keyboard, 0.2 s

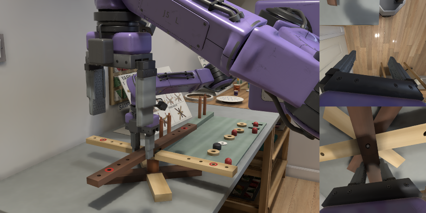R -51 386 970, 0 100 2, 84 1 -55, 40. L -63 136 515, 0 100 0, 78 0 -62, 94. Base. Camera 490, 0 24 97, 100 0 0

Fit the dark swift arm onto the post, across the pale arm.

R> f1 x39
